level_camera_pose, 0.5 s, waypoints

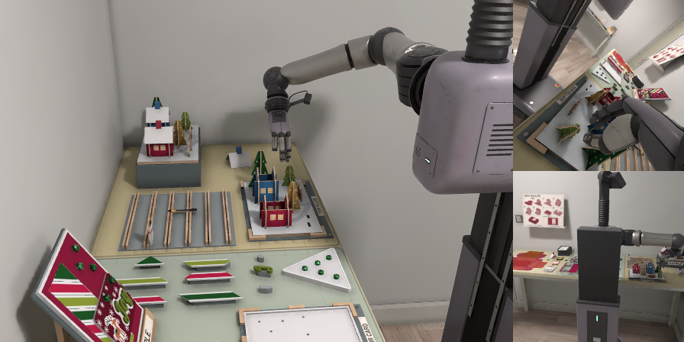R 79 521 1191, 6 100 -5, 0 -5 -100, 15, tips 12 25 104, 19 52 106, 5 53 105, -9 34 55. Base. Camera 614, 1 43 90, 100 -1 0
R520630548506600495500495400015t500500500i500500500m500500500r500500500 B500500500

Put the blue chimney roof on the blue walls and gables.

R520630548506600495500495400041t500474501i497529500m499483472
